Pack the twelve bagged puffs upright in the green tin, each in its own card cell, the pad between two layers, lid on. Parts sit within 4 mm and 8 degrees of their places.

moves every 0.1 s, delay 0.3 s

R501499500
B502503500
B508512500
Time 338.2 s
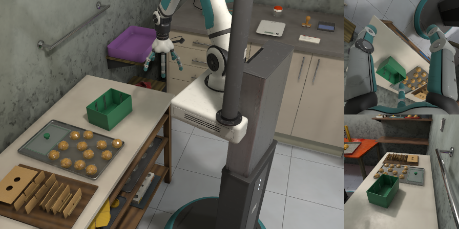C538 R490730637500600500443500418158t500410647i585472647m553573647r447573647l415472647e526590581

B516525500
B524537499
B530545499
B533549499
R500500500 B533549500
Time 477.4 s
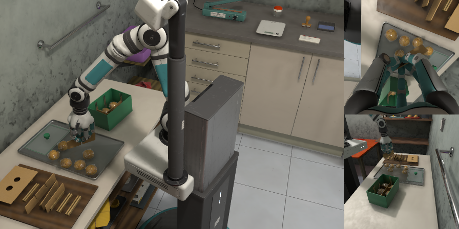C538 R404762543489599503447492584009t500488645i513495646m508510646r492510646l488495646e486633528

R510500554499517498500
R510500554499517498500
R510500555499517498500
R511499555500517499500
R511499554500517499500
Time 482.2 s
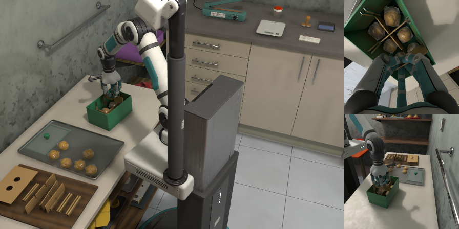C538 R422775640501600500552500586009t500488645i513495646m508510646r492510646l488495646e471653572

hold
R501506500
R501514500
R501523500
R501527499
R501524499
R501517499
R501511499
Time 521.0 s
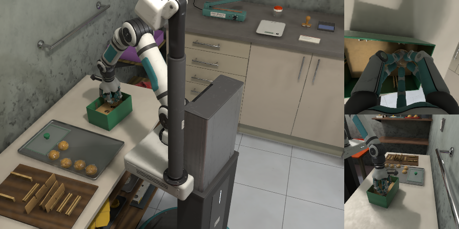C538 R421784645498596527598495522026t500480647i520493647m512517647r488516646l480493646e468653570

R500501505509500501500r500501500
R500500503506500501500
R500500502
R501500501501500500500
hold
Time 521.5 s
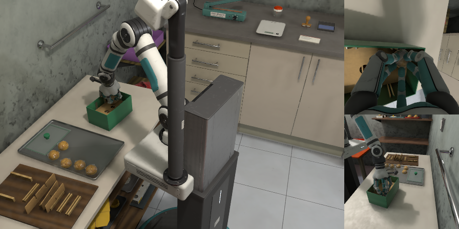C538 R420784648497589545598493521026t500480647i520493647m512517647r488517646l480494647e467653569

Rr500499500
Rt500498499i501500499r499500500l499499500
R501496500498500500500t500494499i504499499m503503499r497503500l496498500
R501492500495500499500t500491499i508498500m505506499r495507500l492497500
R501488501493500499500t500490500i510497500m506509500r494509500l490497500
R501486501491500500500t500490500i511497500m507510500r493509500l489496500
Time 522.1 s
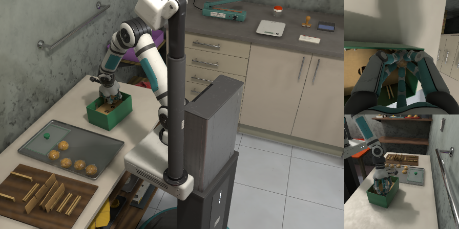C538 R420785648497589546598492521027t500479646i520493646m512517647r488517646l480494647e467653569

R501483501488500500500t500492500i509497500m505508500r494507500l491497500
R500481501487500499500
R500483500490499499500
R500486499493499500500
R497488494496498500500
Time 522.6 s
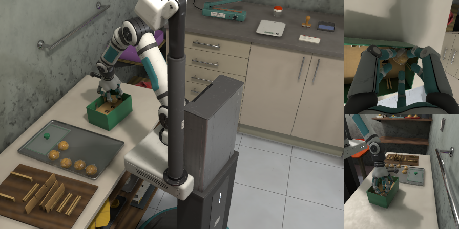C538 R420778649498595530598495522055t500464646i533489646m521528646r479528646l467489646e470652569

R492490486497497499500
R484493473497495498500
R477496463496494498500
R473498457495493499500
R472499455495493499500
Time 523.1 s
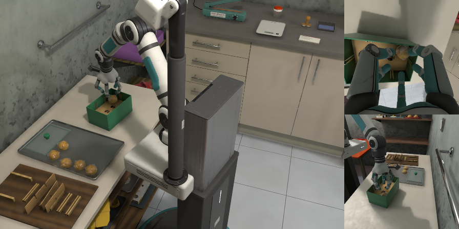C538 R417771644499598520596496526058t500463646i535489646m521530646r478530646l465488646e470650567

R472499455495493499500
R472500455495492499500
R472500455495492499500
R472501455495493499500
R472504456495493499500
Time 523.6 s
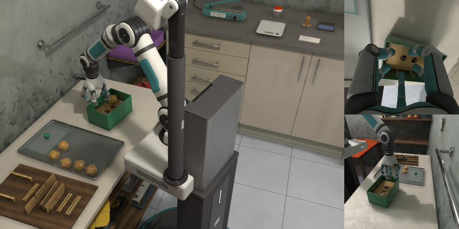C538 R402771621499599512592496539058t500463646i535489646m521530646r478530646l465488646e464649559

R472508456495492499500
R473512457496492500500
R474516458497492500500
R475520459497492500500
R476524461498493501500
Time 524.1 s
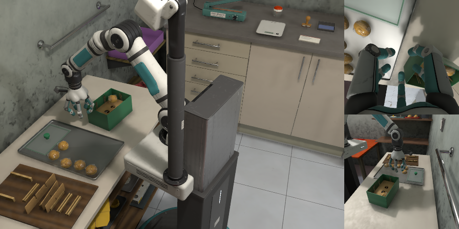C538 R387773599501600504586497551058t500463646i535489646m521530646r478530646l465488646e457651554

R479526465499493501500
R482526469499494500500
R487520478499495500500
R492512487499497501500
R498505494
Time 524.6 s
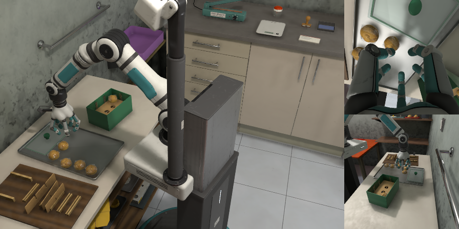C538 R372787576501600501577499563058t500463646i535489646m521530646r478530646l465488646e444660547

hold
hold
hold
hold
hold
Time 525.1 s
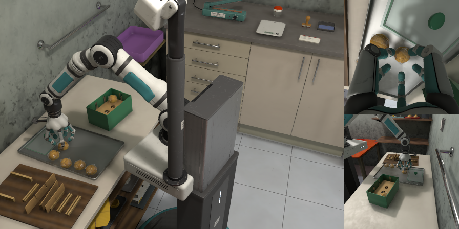C538 R368792571500600500575500566058t500463646i535489646m521530646r478530646l465488646e441662546

hold
R501499501
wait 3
R501502501t500502500i497501500m499498500r502498500l503501500
R501507501t500501500i498501499l503501499
R501513501t500502500i496501499m498496499r503497499l505502499
R501515500i499500500m499499500r501499500l501500500
R501513500i499500500m499499500r501499500l501500500
R501509500t500502499i497501499m498497499r502497499l503501499
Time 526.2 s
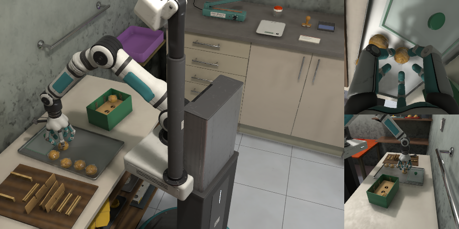C538 R368793571500600500575500566055t500464646i534489646m521529646r479528646l467489646e441663547

R502505500t500501501i500500501m500500501r500500501l499500501
Rt500502500i498501500m498498500r502498500l503501500
Rt500499501i501500501m501502501r499502501l498500501
Rt500499500
Rt500501500i500500501m500499500r500499500l501500500
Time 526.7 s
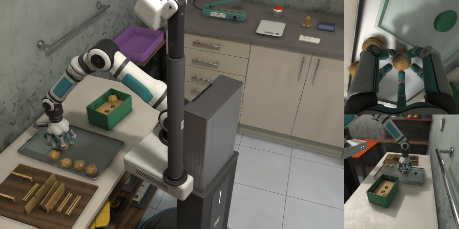C538 R368800571500600500575500566050t500466646i531490646m519526646r481526646l469490646e438666548

Rt500504500i496501500m498496500r503496500l504501500
hold
Rt500504500i495502500m497496500r503496500l504501500
Rt500504500i495502500m497496500r500499500l504501500
Rt500501499i499501499m499499499r501499499l501500499
Rt500502499i496501498m497497498r503496498l504501498
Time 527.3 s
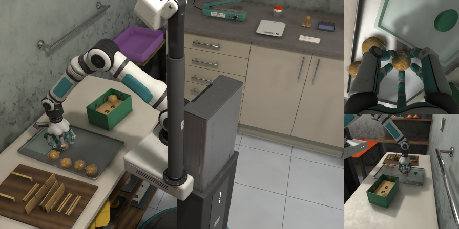C538 R368800571500600500575500566044t500470647i528491647m518524647r483524647l472491647e438666548

Rm498497498
Rl503501499
Rr503497499
hold
R501497500
R501491500
R501484501501499500500
R504475504501498500500
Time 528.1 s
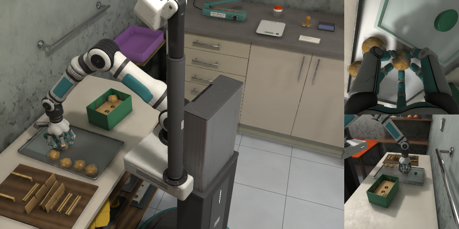C538 R368800571500600500575500566042t500470646i528491647m517523646r483523647l473491646e438666548

R507470507500496500500
R507475509500495500500
R508484509500495500500
R510484512500494500500
R514479517500491500500
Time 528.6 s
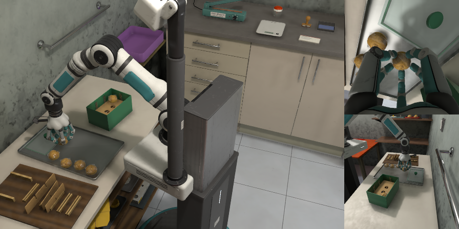C538 R370789573500600500572500569042t500470646i528491646m517523646r483523647l473491646e444659547

R521474525500486499500
R527471532500483499500
R529471537500482499500
R530475538500481499500
R531480540500481499500
